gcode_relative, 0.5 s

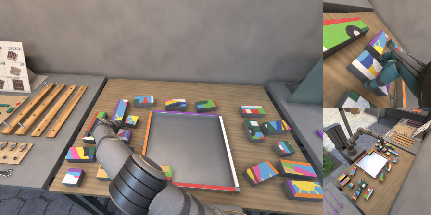R 447 405 34, 0 0 -100, 100 -8 0, 63, tips 13 2 105, 17 77 106, 3 79 105. Base. Camera 20 166 669, 70 5 -71, 7 -100 0

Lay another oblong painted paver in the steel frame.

G91 G1 X-0.8 Y0.0 Z-1.4 A0.0 B0.0 C0.0 S56.0
M100 (thumb) 0.0 -6.5 -1.1
M100 (index) -0.1 -2.0 -0.8
M100 (middle) 0.1 -6.3 0.0
